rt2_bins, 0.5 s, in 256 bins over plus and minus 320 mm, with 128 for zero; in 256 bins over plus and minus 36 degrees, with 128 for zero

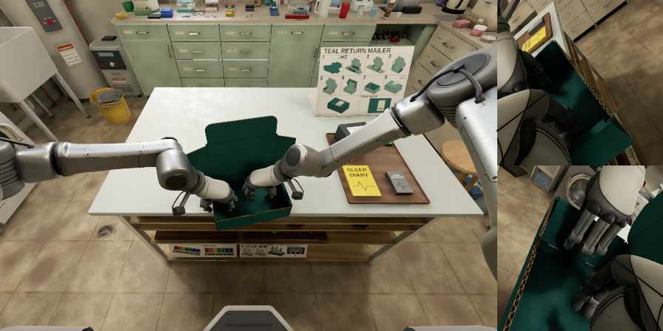R 515 -39 820, 6 -2 -100, 14 99 -1, 35, tips 14 26 134, 25 76 136, 6 76 135, -11 77 131. L 462 101 834, 5 16 -99, -20 97 14, 36, tips 15 -28 133, 24 -79 135, 6 -81 135, -11 -77 131. Base. Head 0 50. Camera 129 -2 1452, 64 0 -77, 0 -100 0

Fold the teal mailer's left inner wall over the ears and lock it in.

0 128 128 128 128 128 128 143 128 128 128 128 128 128 128 128 128 128 128 128 128 130 126 131 127 128 183 128 127 128 128 129 128 128 129 128 128 129 128 128 128 128 128 128
